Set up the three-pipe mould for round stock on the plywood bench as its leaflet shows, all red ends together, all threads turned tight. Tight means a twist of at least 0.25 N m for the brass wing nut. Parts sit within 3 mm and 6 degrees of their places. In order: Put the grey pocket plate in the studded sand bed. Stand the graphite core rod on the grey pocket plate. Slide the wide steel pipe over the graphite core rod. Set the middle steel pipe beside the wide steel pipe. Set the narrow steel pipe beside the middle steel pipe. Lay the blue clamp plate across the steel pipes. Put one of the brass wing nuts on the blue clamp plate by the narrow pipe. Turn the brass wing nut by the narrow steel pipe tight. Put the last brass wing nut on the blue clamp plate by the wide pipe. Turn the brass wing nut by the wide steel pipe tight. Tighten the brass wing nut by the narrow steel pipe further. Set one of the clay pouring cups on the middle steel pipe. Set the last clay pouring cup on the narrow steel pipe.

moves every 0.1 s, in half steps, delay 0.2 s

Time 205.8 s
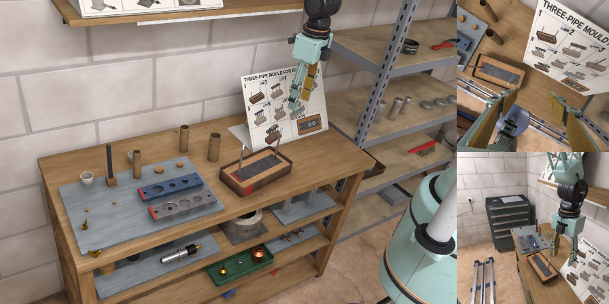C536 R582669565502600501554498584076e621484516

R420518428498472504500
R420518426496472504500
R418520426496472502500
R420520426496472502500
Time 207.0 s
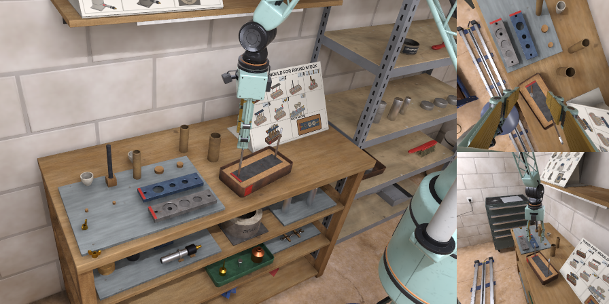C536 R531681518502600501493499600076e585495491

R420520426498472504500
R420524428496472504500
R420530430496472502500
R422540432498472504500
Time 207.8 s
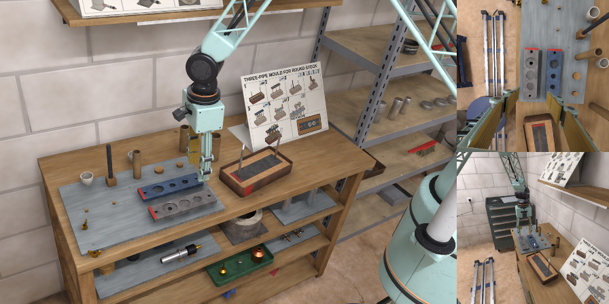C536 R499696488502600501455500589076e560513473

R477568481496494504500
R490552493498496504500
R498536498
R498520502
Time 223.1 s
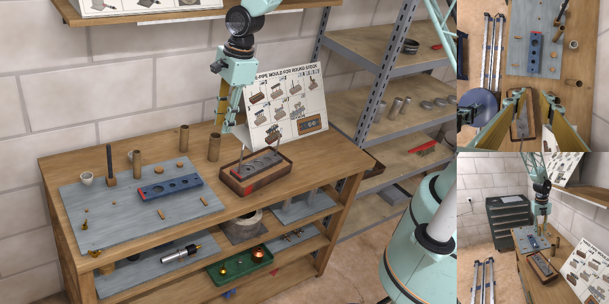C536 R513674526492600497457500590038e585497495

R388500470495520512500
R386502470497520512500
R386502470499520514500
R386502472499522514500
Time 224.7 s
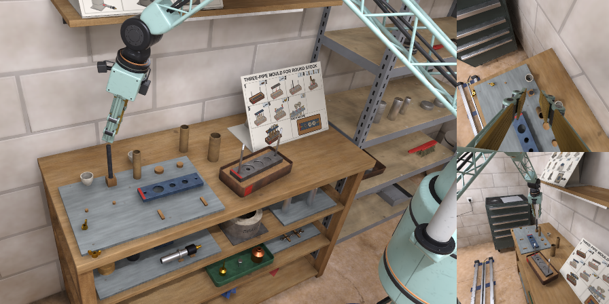C536 R433679505470595503507499600038e550527480

R500500500
hold
hold
hold
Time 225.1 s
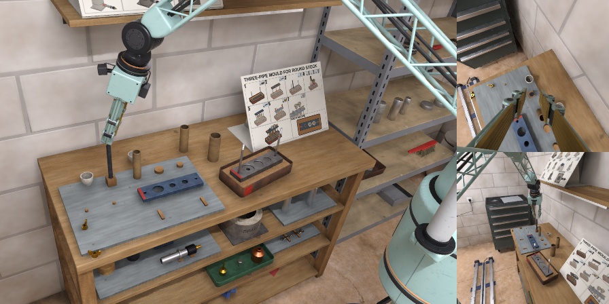C536 R433680505469595503507499600038e550527480

R496510498
R492524496
R492544496500502500500
R496554498
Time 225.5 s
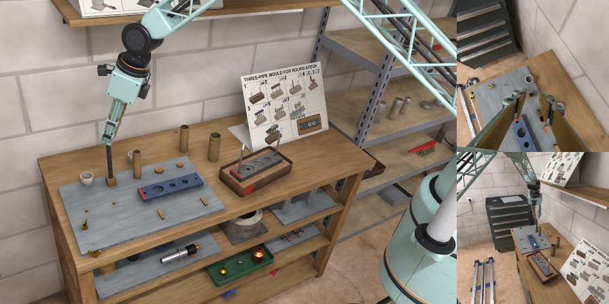C536 R432682505469595503507500600038e549529480

R500554500
R500544500
R500530500
R500522500
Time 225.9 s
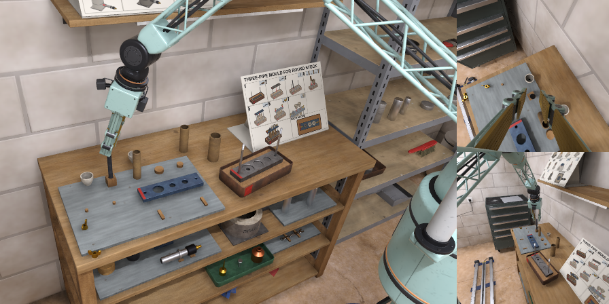C536 R432692505469595503508500600038e545536480

R500510500
hold
hold
R500500500500500500462
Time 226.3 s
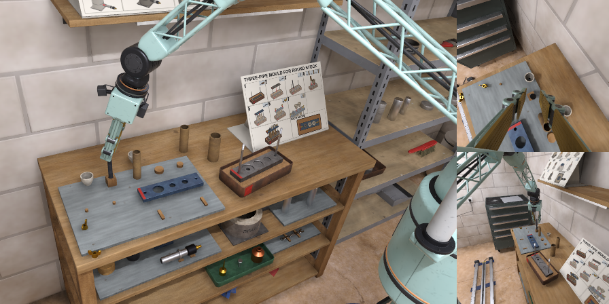C536 R432695505469595503508500600038e544537481

hold
hold
hold
hold
hold
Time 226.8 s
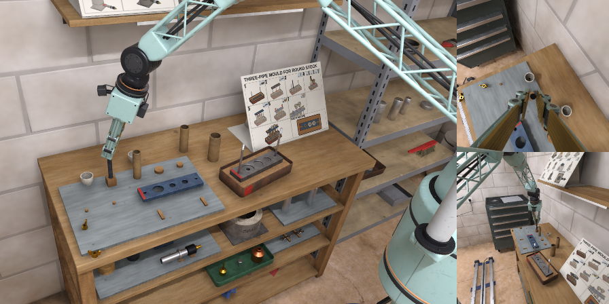C536 R432695505469595503508500600013e544537481

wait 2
R500482500
R502466500
R506448500500498500500
R514442501500496500500
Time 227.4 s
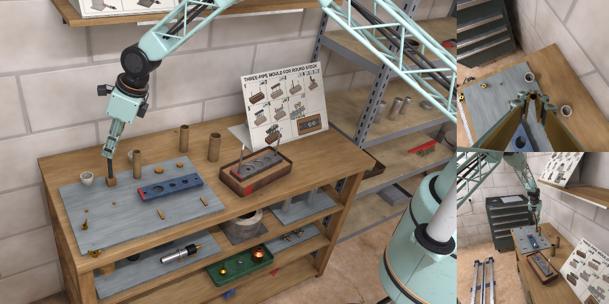C536 R432693505468595503508499600012e546535480

R542444504500488498500
R574448506500482498500
R595456507498476498500
R603460508498474498500
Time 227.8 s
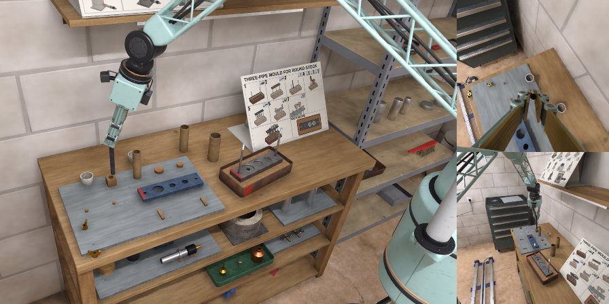C536 R438682505468595502502498600012e554523481

R605464508498472496500
R605466508498472494500
R603464508496472492500
R605464508496474494500
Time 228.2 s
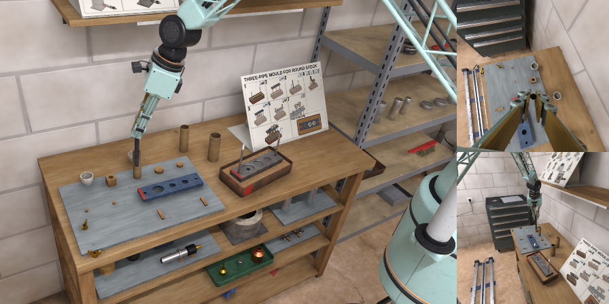C536 R459673507466594497483498599012e568508484

R605464508498474494500
R605464508500472496500
R605464508498472494500
R605466510498472494500
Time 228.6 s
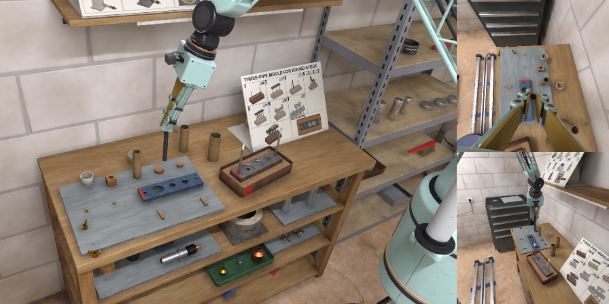C536 R481665508468594490465498594012e583496487

R605464512498472494500
R603464512498472494500
R603464516498472494500
R603466518498472496500
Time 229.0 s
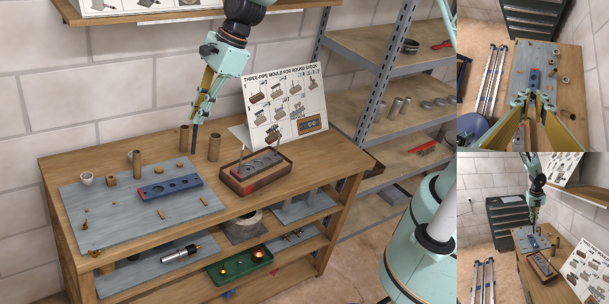C536 R503658511471594484447498585012e597486490

R603464522500472496500
R600464531500472496500
R594466543500474494500
R587476555498474494500
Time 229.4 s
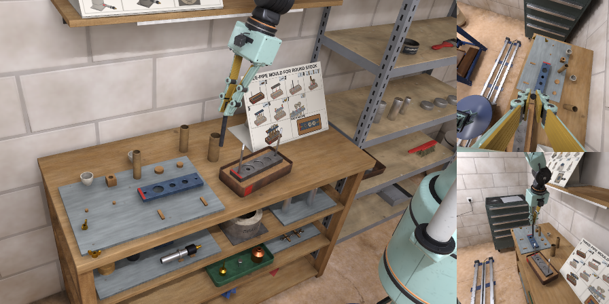C536 R525650515474594479431497573012e612478492

R575508556498476494500
R561546551500480494500
R538582534502488496500
R519602517
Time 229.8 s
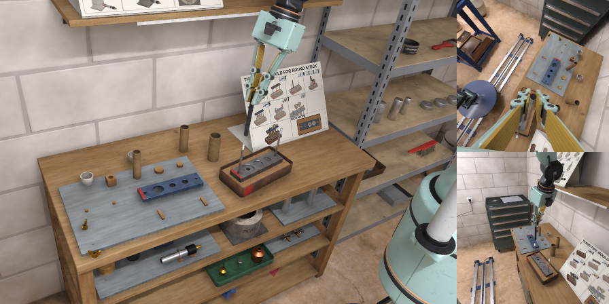C536 R542648526479594474420498560012e618479500

R506608506
R500602502502500498500
R500586500
R500568500
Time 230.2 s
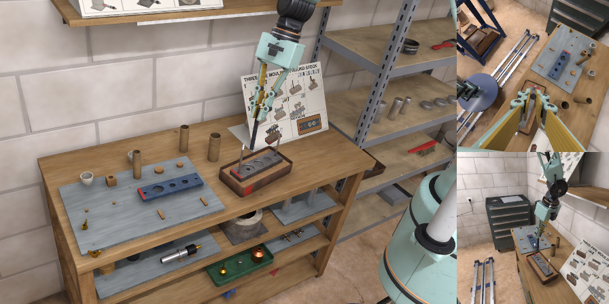C536 R546668529482595473417500557012e607490512

R502546500
R502528502
R500514500
R500506500502500500500
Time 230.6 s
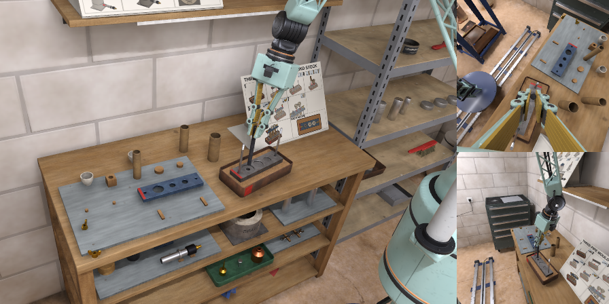C536 R546681529482595473417500556012e601496517

hold
hold
R500504502
R502510502502500500500
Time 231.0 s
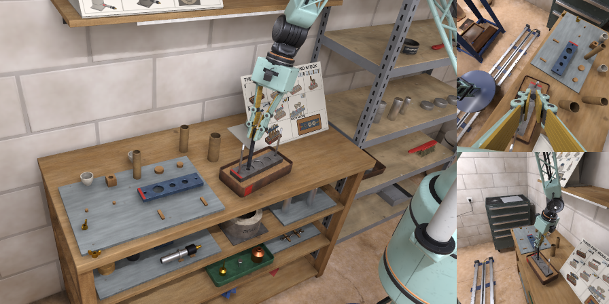C536 R546683529482595474417500556012e600496517

R502514502
R500514500
R500514500
R500514500
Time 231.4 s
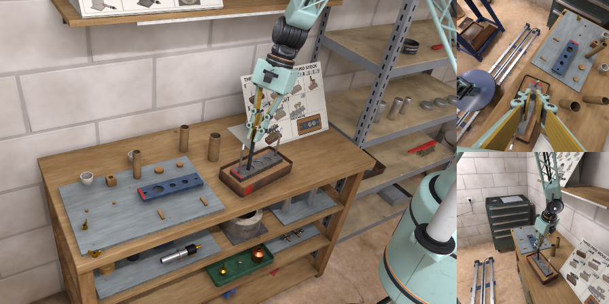C536 R546685529482595475417499556012e599498518

R500514500
R500512500
hold
hold
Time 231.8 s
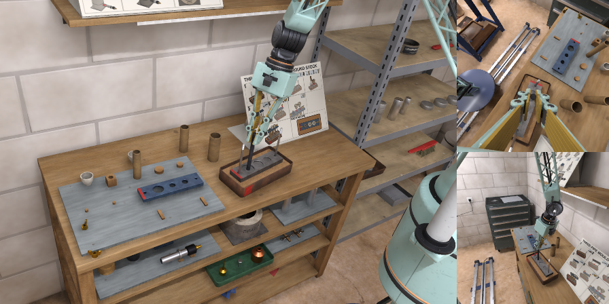C536 R546688529482595475417499556012e598500519

R500500500
hold
R500500500500500500513
hold
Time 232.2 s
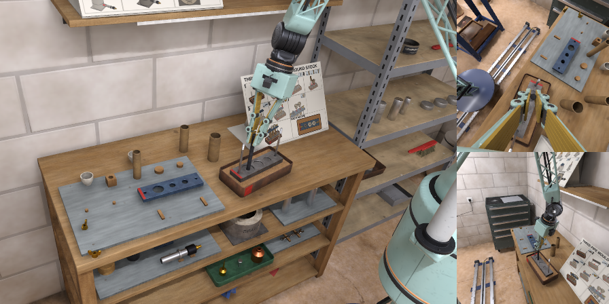C536 R546688529482595475417499556012e597500519

hold
hold
hold
hold
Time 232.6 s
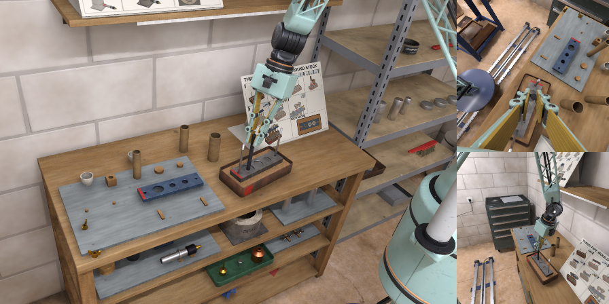C536 R546688529482595475417499556026e597500519

hold
hold
hold
hold
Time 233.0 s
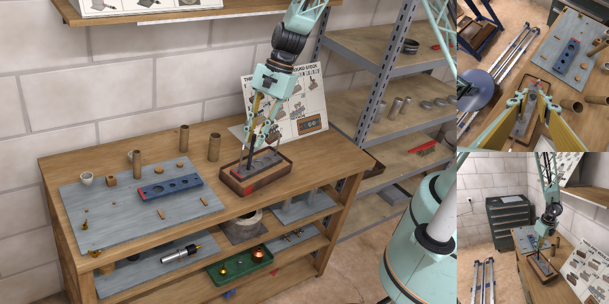C536 R546688529482595475417499556026e597500519

hold
R500484500
R500464500500500500540
R500438500500500500540
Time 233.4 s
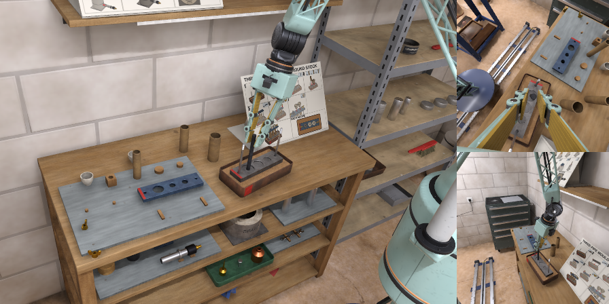C536 R546687529482595475417499556026e598499519

R492424502500504500540
R470434504496514502540
R444460507494526502532
R427500514494532502500
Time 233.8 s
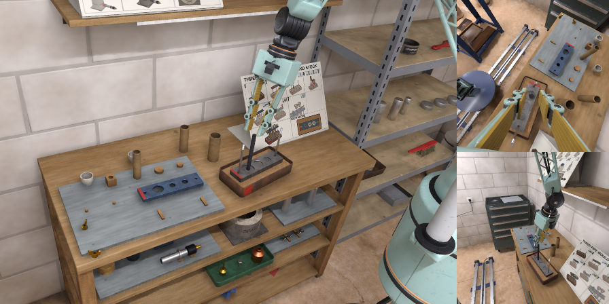C536 R544673530480595476420498560049e605490512

R425530514494536504500
R429546524494538506500
R438550533496538508500
R446548545499538510500
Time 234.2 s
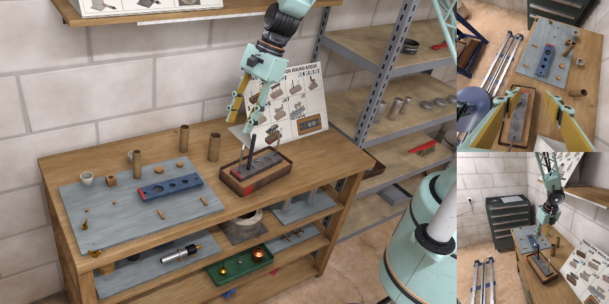C536 R529677533473594478438501578066e598496514

R457548556499540510500
R468548566499538510500
R474544568501536510500
R479536561500530508500
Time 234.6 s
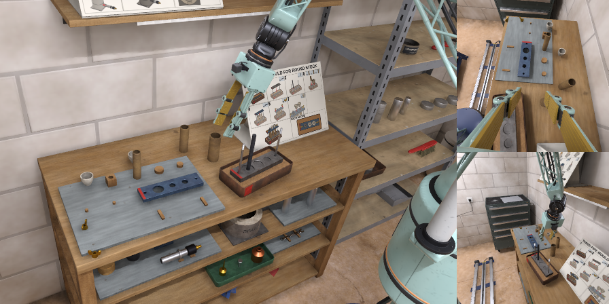C536 R520687544464592484461501592066e592505522

R485530549500524506500
R490520537502518504500
R493512522504514504500
R497506512
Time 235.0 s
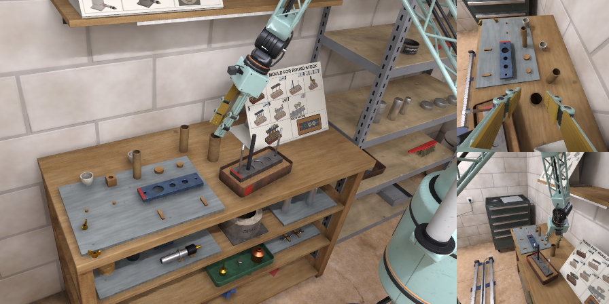C536 R516694554459590490478501598066e590511528

hold
hold
hold
R498512500
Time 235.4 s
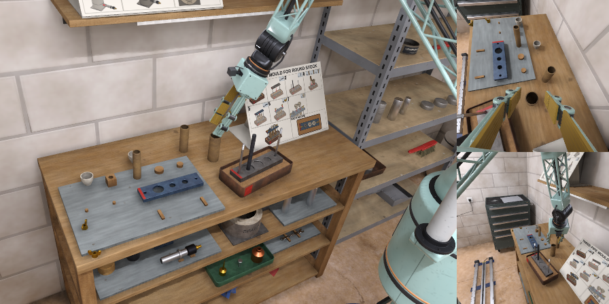C536 R516695555457590492481500598066e590512528

R498526500
R498542500
R500550500
R500550502
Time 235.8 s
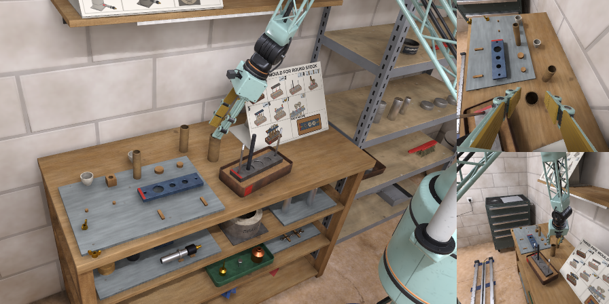C536 R515700555458590492481500598066e587515530

R500542502
R500530500
R500520500
hold
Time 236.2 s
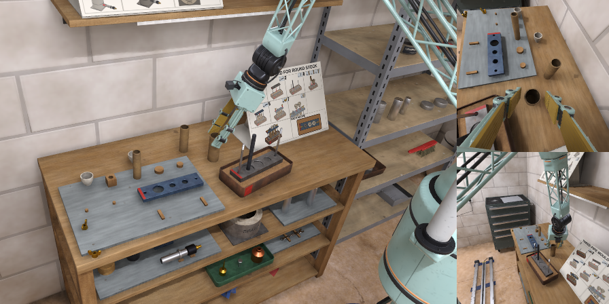C536 R516709555457590492481500598066e583522534

hold
hold
R498500500500500500460
R498500500500500500460
